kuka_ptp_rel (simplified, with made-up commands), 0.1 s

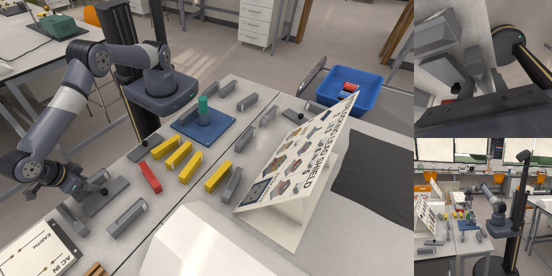R joints 72 72 35 7 98 17, 261 -523 23, 0 43 -90, -100 0 0, 40. Torso joints 559. Base. Camera 820 -595 644, -44 54 -72, 79 61 -3

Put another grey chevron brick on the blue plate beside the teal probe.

PTP_REL {A1 -0.03, A2 -0.19, A3 0.33, A4 -0.12, A5 -0.32, A6 0.02}
